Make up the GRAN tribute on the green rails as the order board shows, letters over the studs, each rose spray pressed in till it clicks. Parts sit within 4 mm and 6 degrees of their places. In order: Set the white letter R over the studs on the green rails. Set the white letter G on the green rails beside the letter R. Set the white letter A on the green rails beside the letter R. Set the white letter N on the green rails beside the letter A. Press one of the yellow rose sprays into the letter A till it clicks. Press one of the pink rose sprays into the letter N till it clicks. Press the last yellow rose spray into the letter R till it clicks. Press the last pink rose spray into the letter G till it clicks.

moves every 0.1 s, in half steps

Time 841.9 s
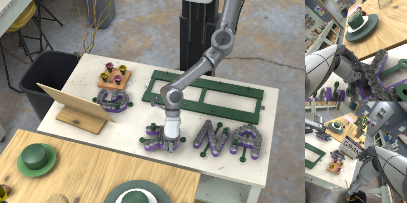C550 R435750642500600500461500408104t509490633i525612635m507613635r489613631e397714737 L500852483500600499508501600026t515471634i525429635m506428634r489456564e566786571

L546448561504544502500t502473491i498512497m500511497r500499497e639488475
L556468579504556502500t503470489i499514496m500512496e648490486
L558482585504562502500t503470489m499513495r500499498e638488499
L558492587506562502500t503471489e622482505
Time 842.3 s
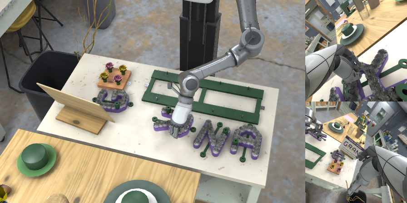C550 R436750642500600500461500408104t509490633i525612635m507613635r489613631e397714737 L510845497500600500543500590026t515470634i526429635m507428635r489455561e597784568

L558496585506562502500t503471489r500498499e610474509
L558498585506564502500t503471489e598466512
L558498585506564502500t503471489e586458512
L556496585506562500500t503471489e574446510
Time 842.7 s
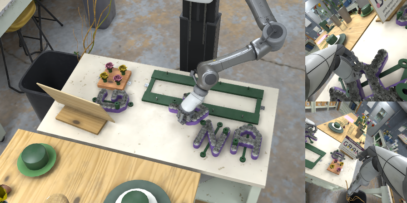C550 R436750642500600500461500408104t509490633i525612635m507613635r489613631e397714737 L521845515500600502578499563026t515470634i526429635m507428635r489453560e619778570

L558498585506562500500t503471489e562446508
L556498585506562500500t503471489
L556498585506564500500t503471489
L556496585506564498500t503471490
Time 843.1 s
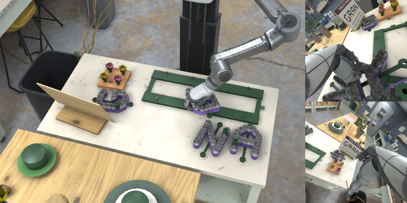C550 R436750642500600500461500408104t509490633i525612635m507613635r489613631e398714737 L533845533502600504597497523026t515470634i526429635m507428635r489453560e632768573

L554496583506562498500t503471490
L548500577504556498500t503471489
L542504567504550498500t503471489
L533510553504540498500t503471489
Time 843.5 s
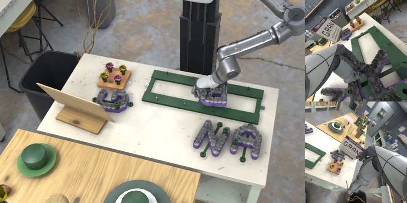C550 R436750642500600500461500408104t509490633i525612635m507613635r489613631e398714737 L543846548505600504598496483026t515470634i526429635m507428635r489453560e639764576

L523516537504528498500t503471489
L515514522502516498500t503471490
L506506510t503471490
L502500504502502500500t503471489
